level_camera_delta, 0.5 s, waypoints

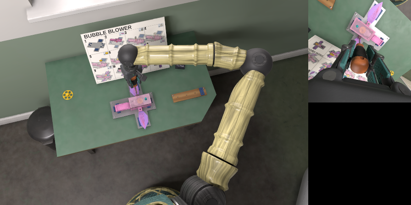R -100 1173 548, 1 100 0, -86 1 -51, 30. Base. Camera 2141, 0 94 35, 100 0 0

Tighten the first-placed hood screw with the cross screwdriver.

R500514500500500500490 B500500500
